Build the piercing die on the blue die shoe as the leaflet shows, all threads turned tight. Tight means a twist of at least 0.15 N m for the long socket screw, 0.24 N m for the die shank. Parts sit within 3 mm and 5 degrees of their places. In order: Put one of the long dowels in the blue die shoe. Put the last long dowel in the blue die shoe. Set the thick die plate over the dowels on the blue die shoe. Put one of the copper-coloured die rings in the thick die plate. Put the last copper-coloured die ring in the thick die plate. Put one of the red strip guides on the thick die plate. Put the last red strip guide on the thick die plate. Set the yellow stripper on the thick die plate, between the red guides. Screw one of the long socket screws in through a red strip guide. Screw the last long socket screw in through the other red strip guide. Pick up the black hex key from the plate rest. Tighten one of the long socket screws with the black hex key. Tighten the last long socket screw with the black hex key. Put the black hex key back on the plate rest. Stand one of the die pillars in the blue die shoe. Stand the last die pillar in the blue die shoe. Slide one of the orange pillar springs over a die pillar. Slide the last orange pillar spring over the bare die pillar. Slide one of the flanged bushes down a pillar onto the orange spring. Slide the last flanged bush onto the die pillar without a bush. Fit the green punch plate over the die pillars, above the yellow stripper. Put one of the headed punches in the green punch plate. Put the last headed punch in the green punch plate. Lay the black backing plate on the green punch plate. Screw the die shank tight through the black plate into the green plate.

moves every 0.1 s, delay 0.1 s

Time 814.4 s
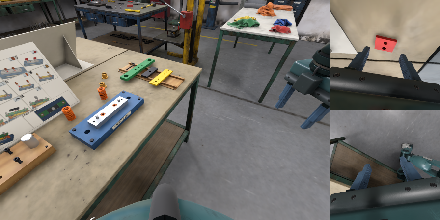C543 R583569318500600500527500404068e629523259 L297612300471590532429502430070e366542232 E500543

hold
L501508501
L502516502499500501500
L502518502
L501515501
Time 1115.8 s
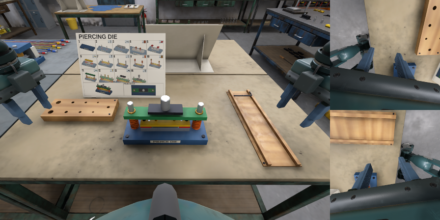C543 R583569318499600500525500403062e630533262 L418569318500600500526500597050e372534262 E500543

done
